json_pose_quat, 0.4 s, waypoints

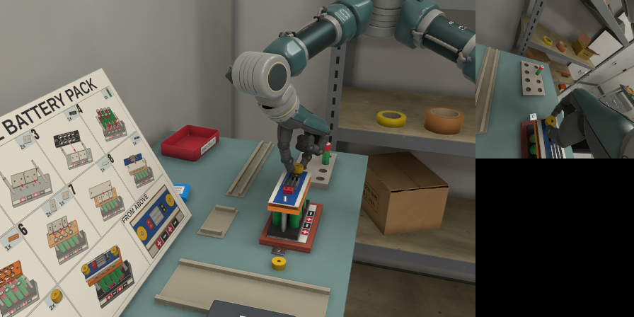R 454 -149 105, 0 0 -100, -58 -81 0, 8, tips 16 31 124, 16 62 125, 6 45 62, -10 43 56, -22 41 51. Base. Camera 289 666 517, 30 -85 -44, -94 -33 0
{"arm": {"position": [0.454, -0.149, 0.105], "rotation": [0.002, 0.952, -0.306, 0.000], "gripper": 0.008, "thumb": [0.016, 0.031, 0.124], "index": [0.016, 0.062, 0.125], "middle": [0.006, 0.045, 0.062], "ring": [-0.010, 0.043, 0.056], "little": [-0.022, 0.041, 0.051]}, "base": [0.000, 0.000, 0.000]}

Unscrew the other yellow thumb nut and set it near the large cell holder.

{"arm": {"position": [0.454, -0.149, 0.107], "rotation": [0.002, 0.945, -0.328, -0.002], "gripper": 0.010, "thumb": [0.016, 0.030, 0.124], "index": [0.016, 0.063, 0.125], "ring": [-0.011, 0.043, 0.055], "little": [-0.021, 0.041, 0.051]}}
